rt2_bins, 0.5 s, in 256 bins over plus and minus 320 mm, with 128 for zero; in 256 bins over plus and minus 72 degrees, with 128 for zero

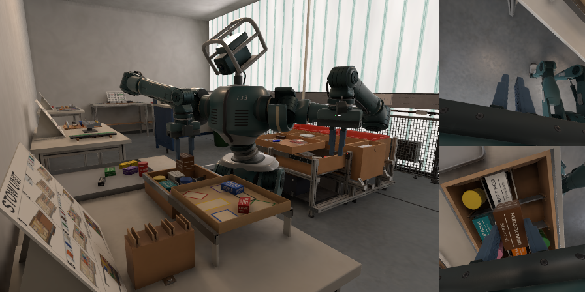R 370 -52 929, 0 0 -100, -86 51 0, 41. L 303 447 985, 0 0 -100, -10 -100 0, 12. Base. Camera 1141 525 1169, -85 -48 -21, -49 87 -1

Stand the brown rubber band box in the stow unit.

0 116 146 128 128 128 131 174 128 128 128 128 128 128 226 128 128 128
